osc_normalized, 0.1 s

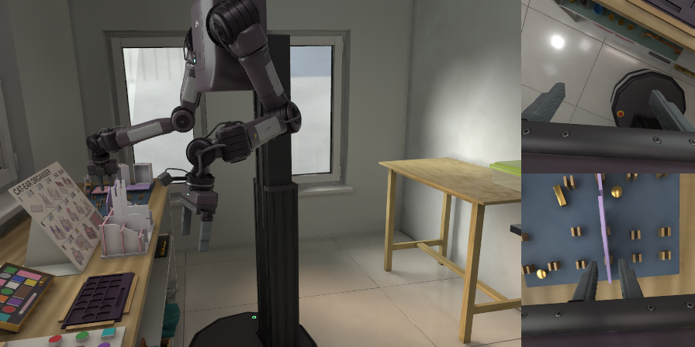R 468 -450 855, -5 -25 -97, -98 18 1, 26. L 246 370 903, 17 3 -99, 17 -99 0, 110. Base. Camera 378 1226 1251, -33 -92 -22, -94 34 -3

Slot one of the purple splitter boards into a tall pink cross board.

[0.003, 0.001, -0.015, 0.000, 0.000, 0.000, 0.52, 0.000, 0.000, 0.000, 0.000, 0.000, 0.000, -1.00, 0.000, 0.000, 0.000]
